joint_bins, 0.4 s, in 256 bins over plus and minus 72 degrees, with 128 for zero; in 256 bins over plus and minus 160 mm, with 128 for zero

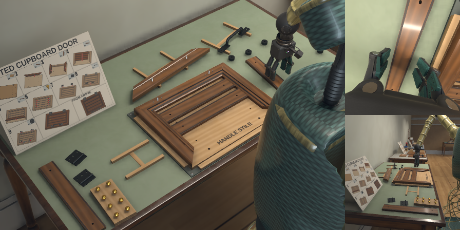R joints 148 35 -8 127 -66 -27 42, 536 -420 52, 0 0 -100, 12 99 0, 68. Torso joints 606. Base. Camera -433 893 1361, 56 -44 -70, -62 -79 1

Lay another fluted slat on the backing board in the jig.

121 126 128 127 124 134 133 155 127 128 128 128
